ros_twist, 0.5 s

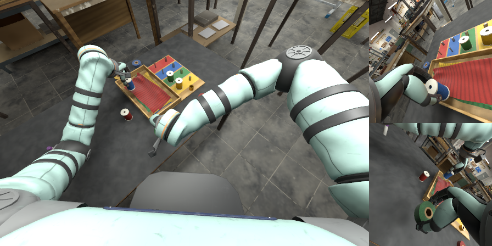R 340 114 108, 0 0 -100, 76 66 0, 45, tips 13 6 104, 18 63 105, 3 64 105. L 561 283 131, 0 0 -100, -100 -9 0, 29, tips 12 -17 104, 17 -59 105, 3 -59 105. Base. Camera 142 5 582, 44 3 -90, 5 -100 -1

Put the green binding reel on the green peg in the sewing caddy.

right_twist: {linear: {x: -0.001, y: 0.000, z: 0.000}, angular: {x: -0.01, y: 0.00, z: 0.00}}
right_gripper: {position: 0.030}
right_thumb: {thumb_x: 0.000, thumb_y: 0.000, thumb_z: 0.000}
right_index: {index_x: 0.000, index_y: 0.000, index_z: 0.000}
right_middle: {middle_x: 0.000, middle_y: 0.000, middle_z: 0.000}
left_twist: {linear: {x: 0.000, y: 0.000, z: 0.000}, angular: {x: 0.00, y: 0.00, z: 0.00}}
left_gripper: {position: 0.014}
left_thumb: {thumb_x: -0.003, thumb_y: 0.000, thumb_z: 0.002}
left_index: {index_x: 0.000, index_y: 0.000, index_z: 0.000}
left_middle: {middle_x: 0.000, middle_y: 0.000, middle_z: 0.000}
cmd_vel: {linear: {x: 0.063, y: -0.066}, angular: {z: 0.045}}
